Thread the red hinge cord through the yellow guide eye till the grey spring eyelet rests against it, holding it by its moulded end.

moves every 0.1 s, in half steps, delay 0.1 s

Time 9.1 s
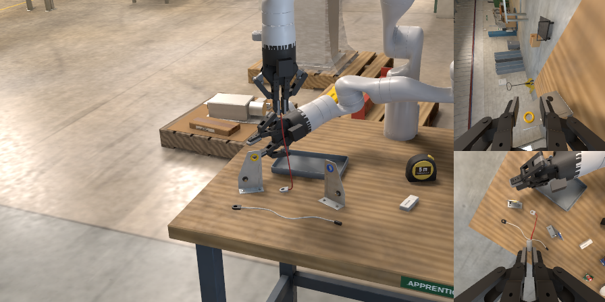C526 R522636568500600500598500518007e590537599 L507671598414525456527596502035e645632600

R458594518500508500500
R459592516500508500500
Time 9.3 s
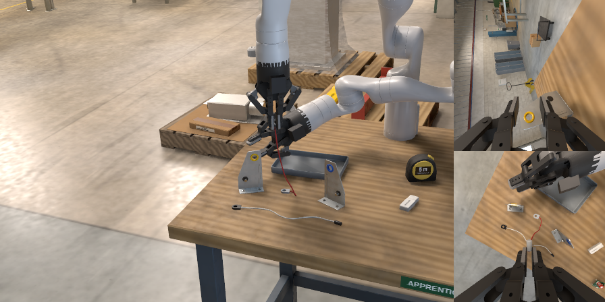C526 R518646570501600501599499515007e585541596 L507671598414526456527596502035e645632600

R462582519499508502500
R468574521497506501500
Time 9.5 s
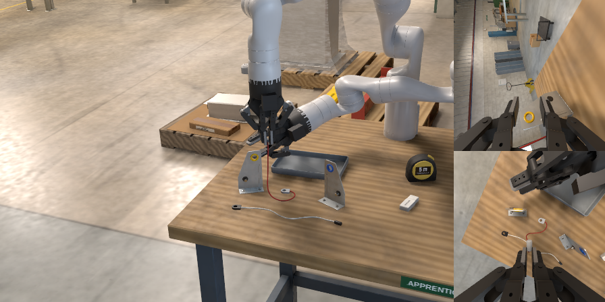C526 R513656571501600501599499512007e580546593 L507671598414526456527596502035e645632600

R474556521497504501500
R480540521499504502500
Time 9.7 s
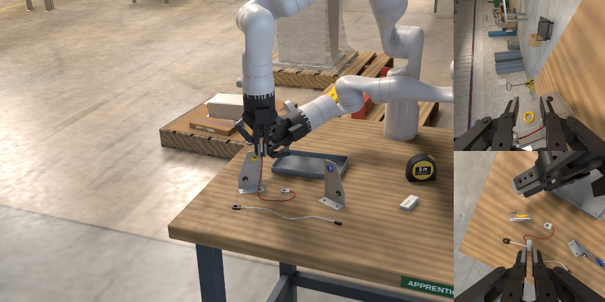C526 R510664574501600500600499509007e576548592 L507671598414526456528596502035e645632600

R487522519
R495510515
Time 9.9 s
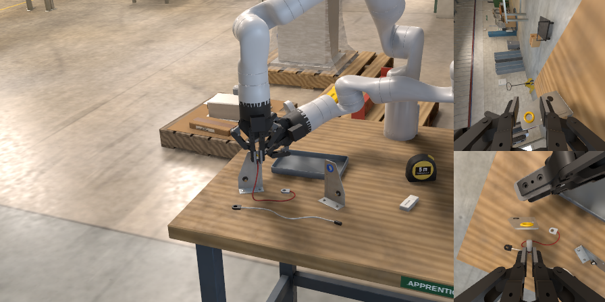C526 R508668576500600500600500508007e574549593 L507670598414526456527596502035e645632600

R498502512
R499500508
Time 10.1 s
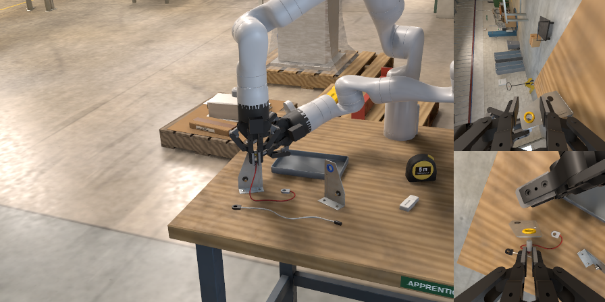C526 R507668578500600500600500508007e574549593 L507670598414525456527596502035e645632600

hold
hold
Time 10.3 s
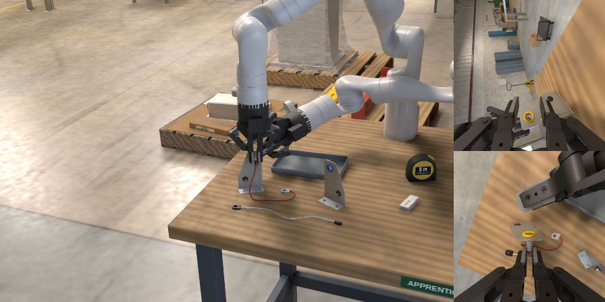C526 R507668578500600500600500508007e574549593 L507671598414525456527596502035e645632600

hold
R500498500 L500500500500500500481
R499500502
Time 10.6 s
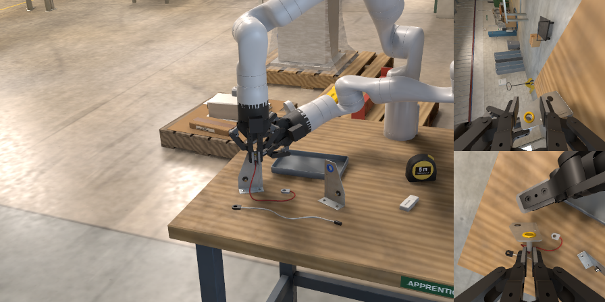C526 R507668578500600500600500508007e574549593 L507671598414525456527596502035e645632600

R498500506 L500500494
R499500508 L499500489
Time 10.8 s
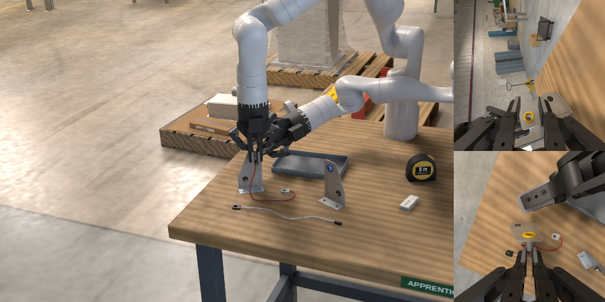C526 R507668579500600500600500508007e574549593 L507671598414525456527596502015e645632601

R499500510 L501498484
R499500510 L504498480e516500510
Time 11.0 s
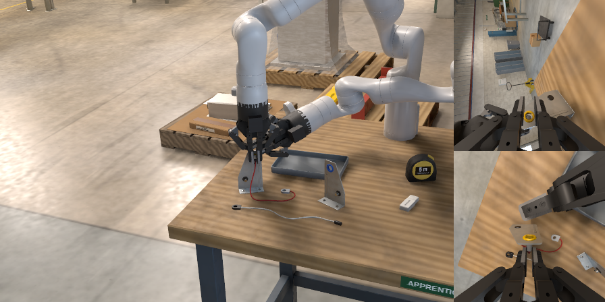C526 R507668580500600500600500508007e574548594 L507670596414525456527596502016e646632601

R498500512 L503498480e514502509
R499500510 L503500480
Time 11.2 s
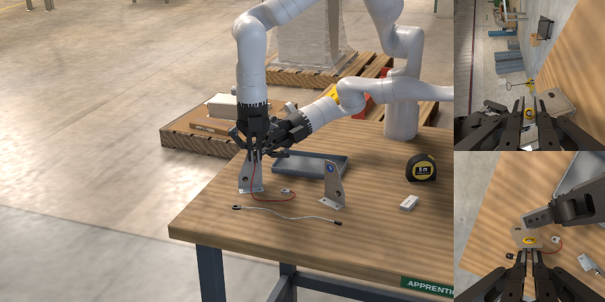C526 R507668581500600500600500508007e574548595 L507670594414525456527596502016e648632602

R499500510 L501500485
R499500510 L501500492
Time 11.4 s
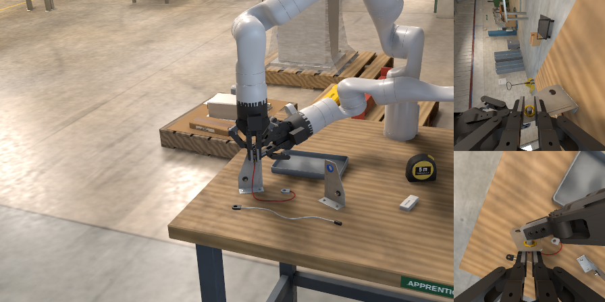C526 R507668582500600500600500508007e573548595 L508670592414525456527596502016e649632603

R499498508 L502498494
L501500496
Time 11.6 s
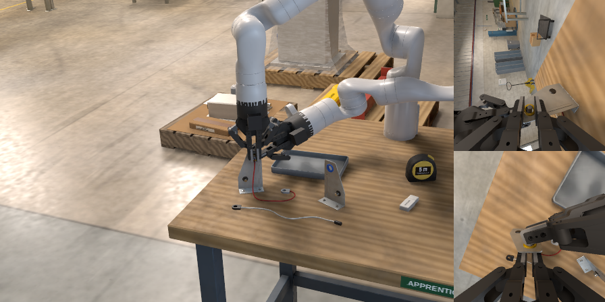C526 R507668583500600499600500508007e573547595 L508670591414525456527596502016e650632603

R499500508
L499500497
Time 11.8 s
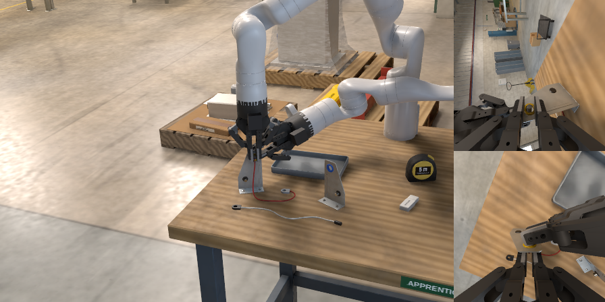C526 R507668583500600499600500508007e573547595 L508670591414525456527596502016e650632603

hold
hold
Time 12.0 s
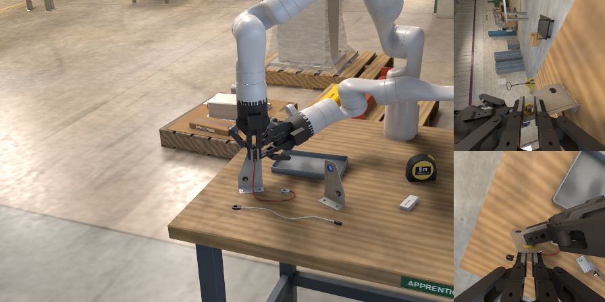C526 R507668583500600499600500508007e573547596 L508670591414525456527596502016e650632603

R498502506 L500500500500500500484
R499502502
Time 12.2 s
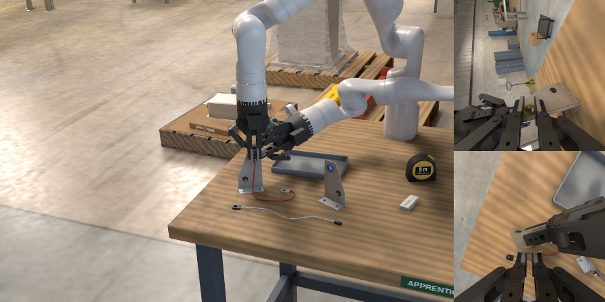C526 R507668583500600499600500508007e573547596 L508670591414525456527596502016e649632603

hold
hold
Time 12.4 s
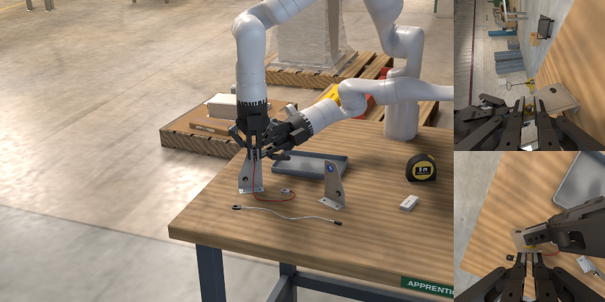C526 R507668583500600500600500508007e573548595 L508670591414525456527596502008e650632603

hold
hold
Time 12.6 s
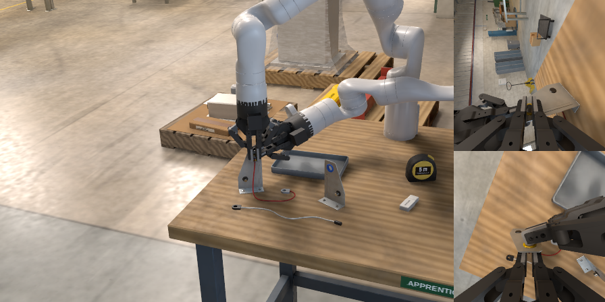C526 R507668583500600500600500508007e573548595 L508670591414526456527596502007e650632603

hold
R499500502501500498540
R499500502501500498540
R499500502500500500540
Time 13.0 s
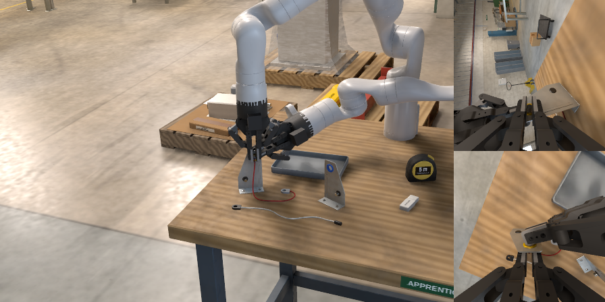C526 R507668583500600500600500508008e573548595 L508670591414526456528596502007e649631603

R497500501501502503536
hold
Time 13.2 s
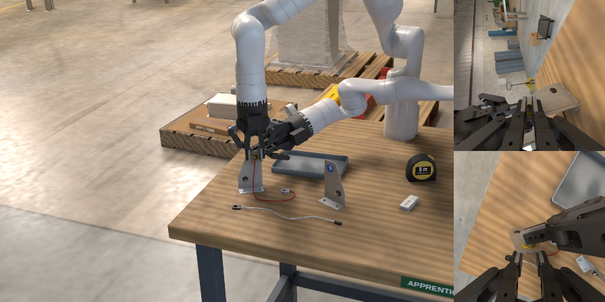C526 R507669583500600500600500508043e573548595 L508670591414526456527596502007e650632603

R501498498500500500500
R501498496 L499500502
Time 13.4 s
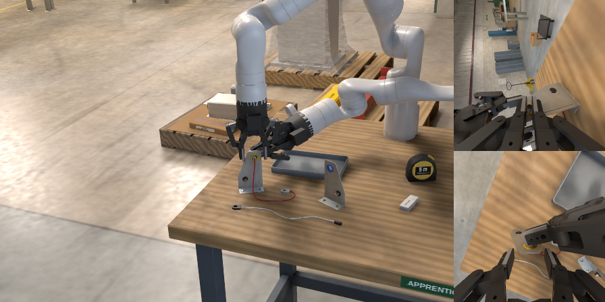C526 R507668583500600500600500507049e573548595 L508670591414525456527596502007e650632603

R502496494 L500500506
R502490488 L500500513
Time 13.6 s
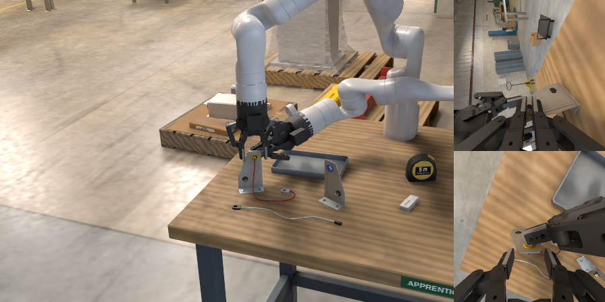C526 R507668583500600500600500508049e574548595 L508670591414525456527596502007e649632603

R500482481499500502500 L502502520501502498500
R501468473500500506500 L506502525501510496500
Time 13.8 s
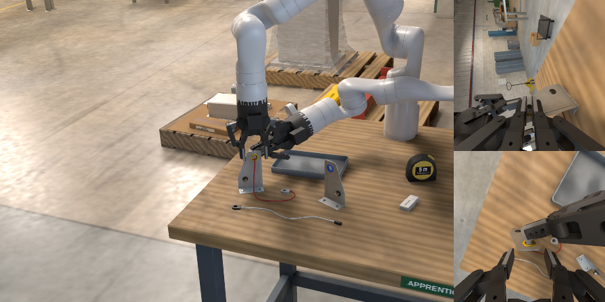C526 R507667581500600500600500507049e575547595 L508670593414526456528596502007e649632603

R503456467499500510500 L514502532503520492500
R503450467499498510500 L520502534501526490500
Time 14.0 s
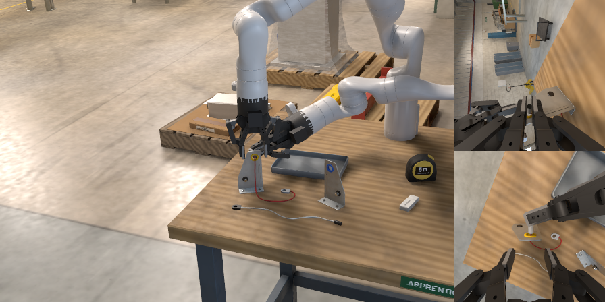C526 R507663578497600500600503507049e579545595 L509671596412528461530596501007e653629605

R502456475501500511500 L523502527502526488500
R501462477501500511500 L523504518502526488500
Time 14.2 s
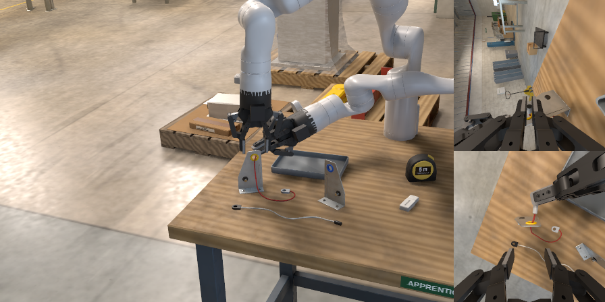C526 R507657574493600499599508508049e583543595 L511671600410531470533594498007e658623608

R501460479499500510500 L523504518502526488500
R501458479499500510500 L525504521502528488500
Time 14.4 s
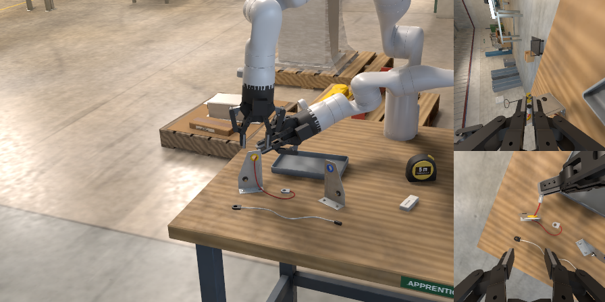C526 R507653572488599499599512508049e586541595 L513671601409535479537593495007e661617609

R501458477499500510500 L527504520501530485500
R501458477501500511500 L528506518501530485500
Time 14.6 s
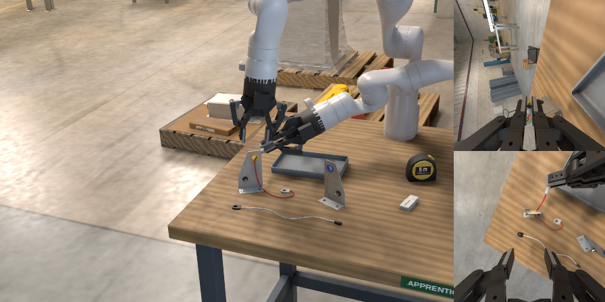C526 R508648570485599498598515508049e590540596 L516672604409539489540591491007e662608609

R499458478501500511500 L529506520501534484500
R501458477499500510500 L534508524500540481500
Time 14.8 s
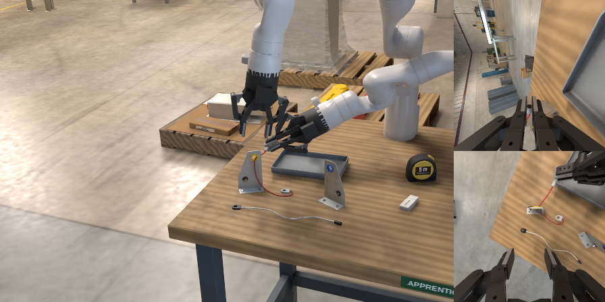C526 R508643567481598498598520508049e593538596 L520673606410544500544589486007e661598606

R500464481499500508500 L538506525499542478500
R501476485500500506500 L537508527497536478500e433382410
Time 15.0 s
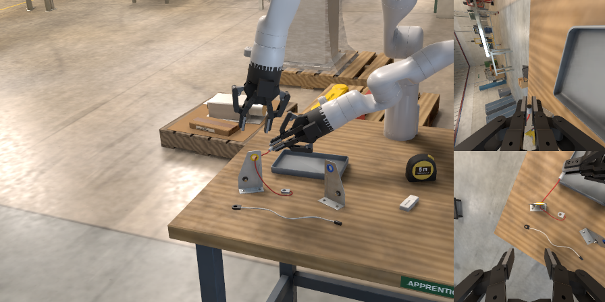C526 R508639565477597498597523507049e596537596 L524674609415550513547586478007e655585600

R500486494501500504500 L533506526496532480500e428396400
R501492496 L532504523494528481500e434414400
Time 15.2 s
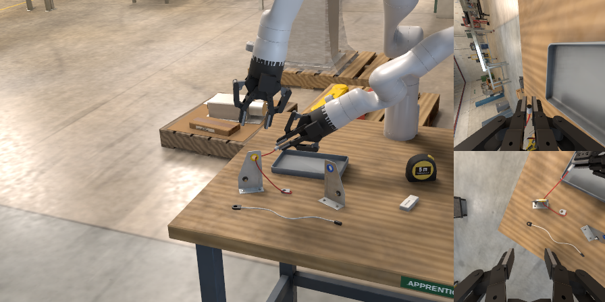C526 R508637564475597498596525507049e597537596 L528675612421557523550582471007e649575590

L528504518494522481500e443434407
L526504517492520480500
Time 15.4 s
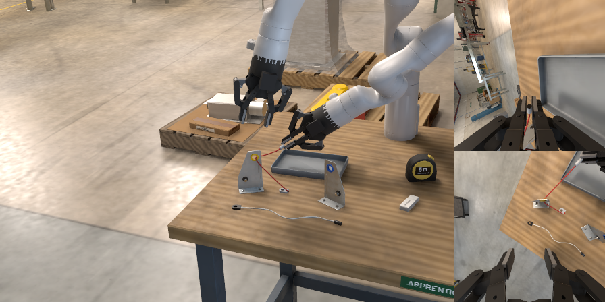C526 R508636563474597498596526508049e597537596 L532676615427562529552578464007e644568582

L523504514491518482500
L523504512491514484500
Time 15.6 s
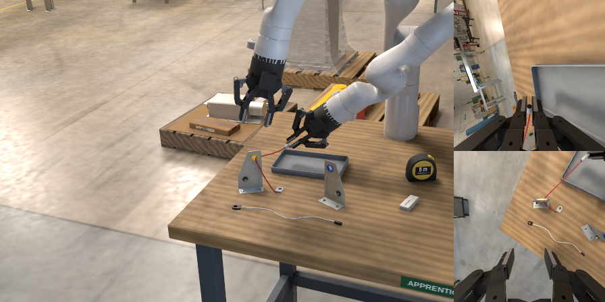C526 R508636563474597498596526508049e597537596 L536676617434568532554573457007e638564572

L523504512488512485500
L523504514486512485500
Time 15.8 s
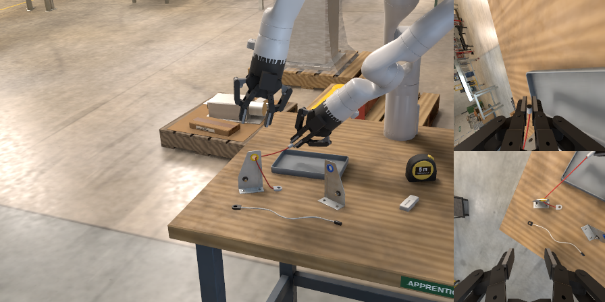C526 R508636563474597498596526508049e597537596 L539677619439572533555568452007e633562564

L523506512487512483500
L527510513487512483500e455516445
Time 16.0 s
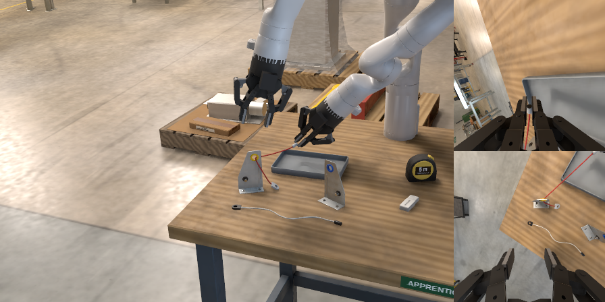C526 R508636563474597498596526508049e597537596 L541677621445577531556562446007e627562556

L532512517483514482500
L537512521481514481500
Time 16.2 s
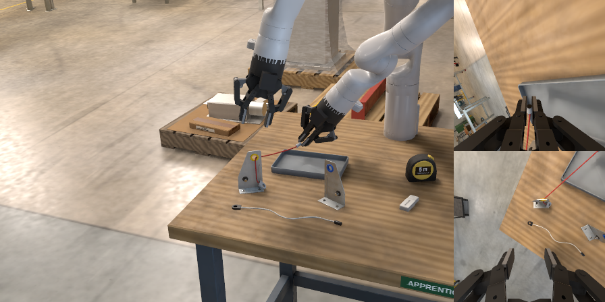C526 R508636563474597498596526508049e597537596 L545678623451582530557556439007e623564552

L535514520481514481500
L535520520480514483500
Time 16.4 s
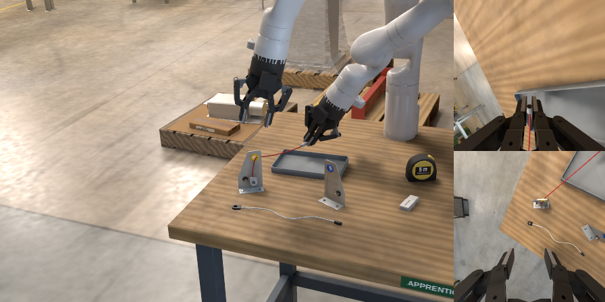C526 R508636563474597498596526508049e597537596 L549679625459587526557547433007e621567552

L532524517484512486500
L526526517489508490500
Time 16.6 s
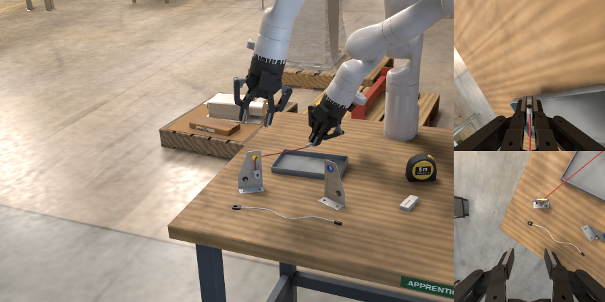C526 R508636563474597498596526508049e597537596 L553681627465591522555539426007e619571554

L512526508
L505522504
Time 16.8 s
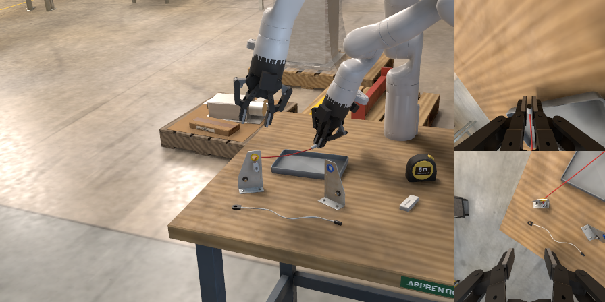C526 R508636563474597498596526508049e597537596 L555684629469593520555534424007e619574556

L503516503
L503510503
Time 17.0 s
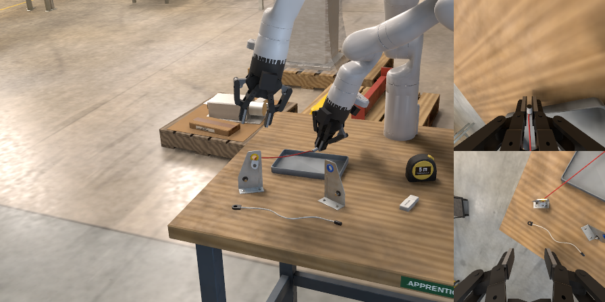C526 R508636563474597498596526508049e597537596 L555686629469593520555534424007e619575556

L502506501
hold
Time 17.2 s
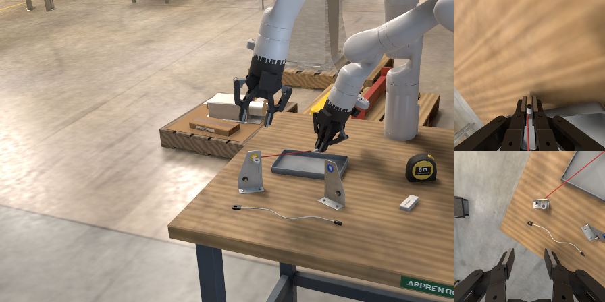C526 R508636563474597498596526508049e597537596 L556687630469593520555535424007e619575557

hold
hold
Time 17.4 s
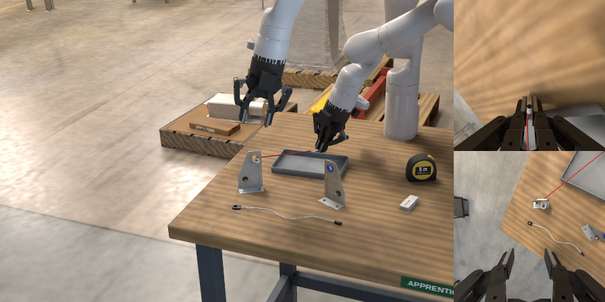C526 R508636563474597498596526508049e597537596 L556688629469593520555535424007e619575557

hold
hold
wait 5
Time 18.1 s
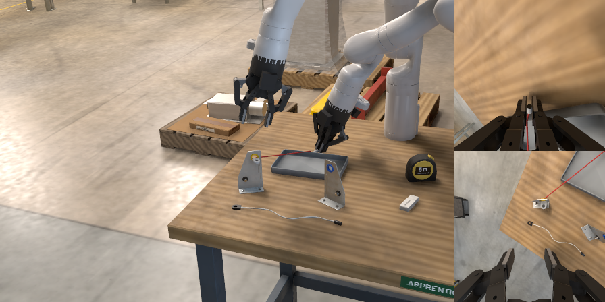C526 R508636563474597498596526508049e597537596 L556688629469593520555535424007e619575557

hold
hold
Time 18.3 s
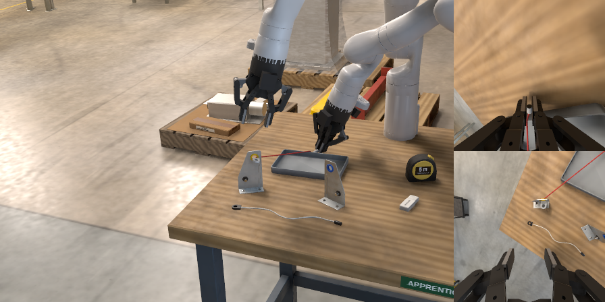C526 R508636563474597498596526508049e597537596 L556687629469593520555535424007e619575557

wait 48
L500500500500502500514
hold
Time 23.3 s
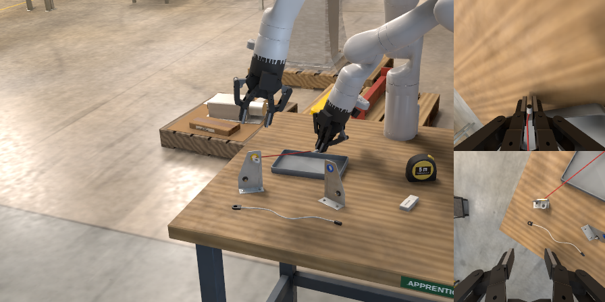C526 R508636563474597498596526508049e597537596 L556687629469593520555535424007e619575556

hold
hold
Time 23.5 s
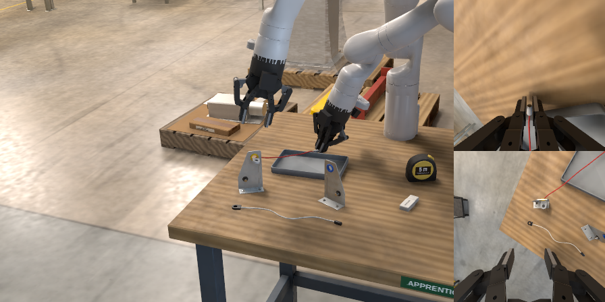C526 R508636563474597498596526508049e597537596 L556687629469593520554535423022e619575556

L500498500
L500492500
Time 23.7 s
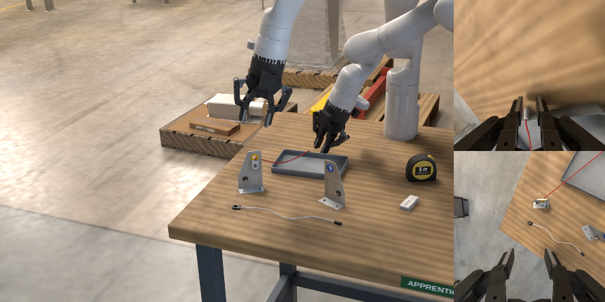C526 R508636563474597498596526508049e597537596 L556688629469593520554534423022e619575556

L501480498
L504468495
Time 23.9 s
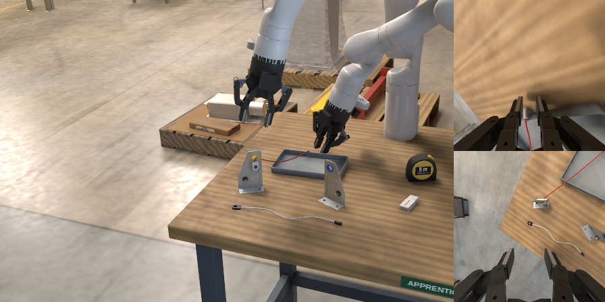C526 R508636563474597498596526508049e597537596 L556686629469593520554535423022e619574556

L508458488
L511452479502500501500
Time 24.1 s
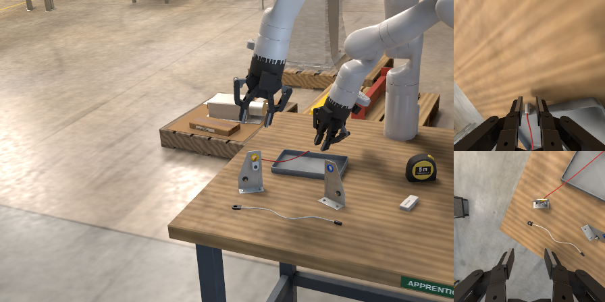C526 R508636563474597498596526508049e597537596 L556682629469593520554535423022e620570554

L515448467504498501500
L520452454505498504500
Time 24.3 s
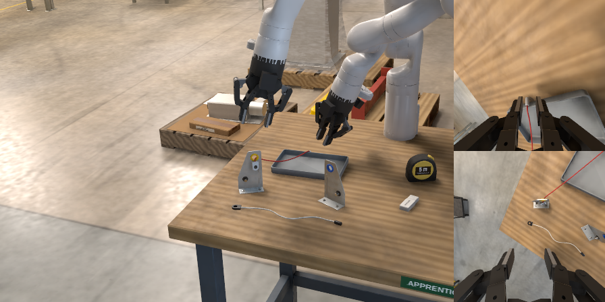C526 R508636563474597498596526508049e597537596 L558677626468592521554536424022e622564550

L523458451507500504500
L518468451507500504500
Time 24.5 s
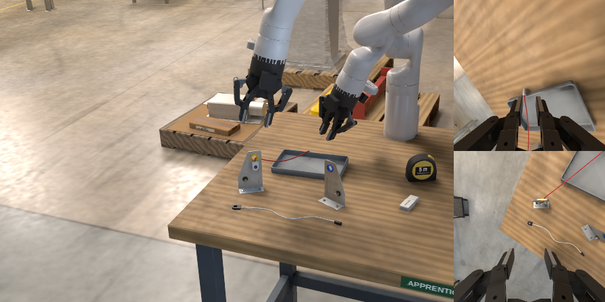C526 R508636563474597498596526508049e597537596 L561672621466591523554538425022e626557544

L515474461
L512484477502502501500
